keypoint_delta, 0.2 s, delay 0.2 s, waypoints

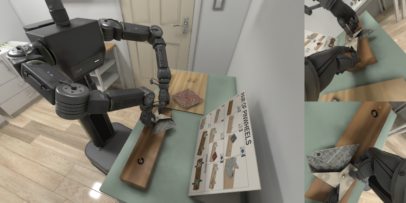R -34 610 507, 31 81 50, -42 59 -69, 8, tips 12 24 105, 13 53 105, 5 37 62, -8 34 56, -18 33 50. L 21 628 634, 0 100 -5, 6 5 100, 0, tips 27 -66 80, 24 -93 102, 5 -34 54, -8 -31 49, -18 -31 46. Base. Camera 1438, -4 67 74, 100 6 0

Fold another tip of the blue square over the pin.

R500501500498503497502497503t500501500i500501500m500499501r500500500l500500500 L500502499500500503500501503t500499501i500504502m500500500r500501501l500500500 B500500500
